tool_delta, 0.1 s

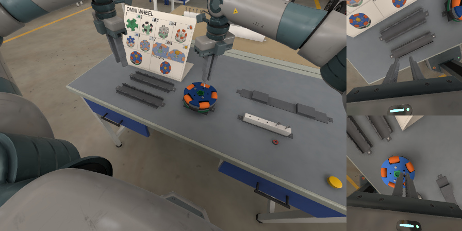R 140 382 488, 0 100 0, 92 0 40, 8. L -217 341 544, 0 100 0, 71 0 -70, 35. Base. Camera 525, 0 80 60, 100 0 0

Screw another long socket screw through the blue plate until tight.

R503499506500501492492 L500500500 B500500500
